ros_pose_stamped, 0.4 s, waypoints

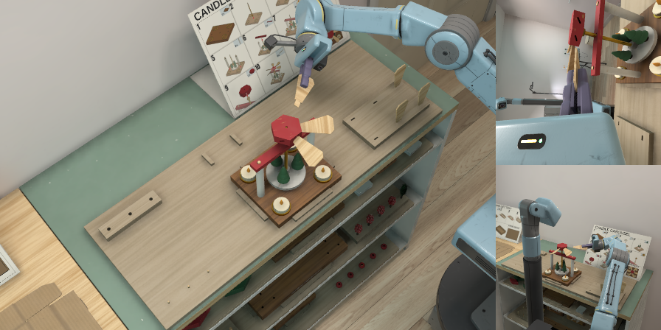R 592 342 224, -61 78 -11, 43 21 -88, 2. Base. Camera -96 1037 1400, 43 -33 -84, -66 -75 -5
pose: {position: {x: 0.5918, y: 0.3421, z: 0.2240}, orientation: {x: -0.626, y: -0.404, z: 0.060, w: 0.665}}
gripper: {position: 0.0016}
base: {forward: 0.0000, left: 0.0000, turn_left: 0.000}

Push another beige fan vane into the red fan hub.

pose: {position: {x: 0.5773, y: 0.3686, z: 0.2232}, orientation: {x: -0.622, y: -0.404, z: 0.060, w: 0.668}}
gripper: {position: 0.0000}
